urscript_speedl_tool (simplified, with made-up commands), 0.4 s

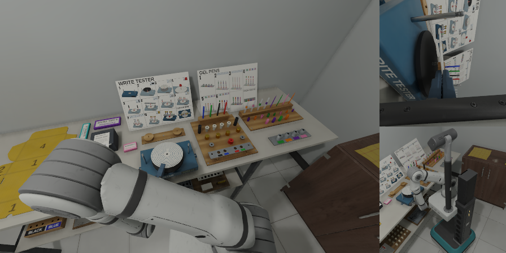R -121 608 311, 16 9 98, 2 -100 9, 1. Base. Camera 1544, 0 74 68, 100 0 0

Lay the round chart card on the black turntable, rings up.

speedl(in_tool([-0.004, -0.030, 0.000, 0.04, 0.02, -0.01]), a=5)
rq_move(255)
set_base([0.000, 0.000, 0.000])
